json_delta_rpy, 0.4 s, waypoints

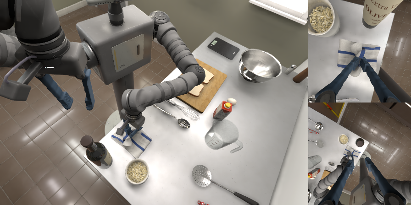R 365 -325 462, 4 -3 -100, -64 -77 0, 38. L 384 -203 79, 4 -17 -99, -97 -23 0, 3. Camera 630 -335 815, -36 39 -85, 64 76 8

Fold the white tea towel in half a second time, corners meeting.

{"left": {"position": {"x": 3.3, "y": 0.3, "z": 11.9}, "rotation": {"roll": 0.0, "pitch": -0.1, "yaw": 0.0}, "grip": 0.04}}
